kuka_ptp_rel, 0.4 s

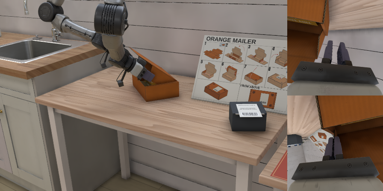R joints -40 31 -44 104 -73 -58 111, 105 -223 893, 75 -21 -63, 30 95 3, 2. L joints -31 21 -53 106 -62 -41 70, 148 46 915, 72 -24 -65, 31 95 -1, 16. Torso joints 618. Base. Camera -692 -1498 1395, 48 80 -36, 85 -53 -6

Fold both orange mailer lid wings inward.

R: PTP_REL {A1 0.05, A2 -0.13, A3 -0.05, A4 -0.09, A5 -0.05, A6 0.01, A7 -0.01}
R: GRIP(0.0)
L: PTP_REL {A1 4.70, A2 6.24, A3 -5.30, A4 8.85, A5 17.59, A6 -6.66, A7 -21.66}
L: GRIP(24.0)
